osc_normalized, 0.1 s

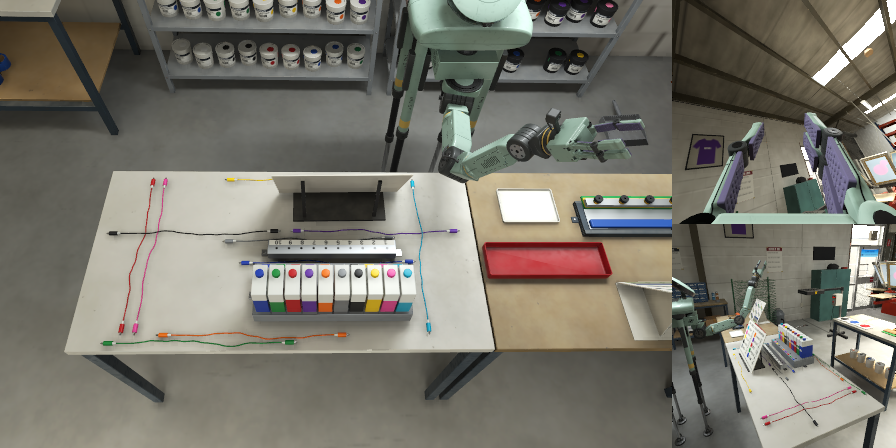R 884 83 734, 56 38 73, 74 -64 -23, 51. Base. Camera 1482 -510 1434, -51 4 -86, 3 100 3

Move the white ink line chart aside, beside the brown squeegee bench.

[0.012, -0.173, 0.035, 0.123, -0.008, -0.032, 0.16, 0.000, 0.000, 0.000]
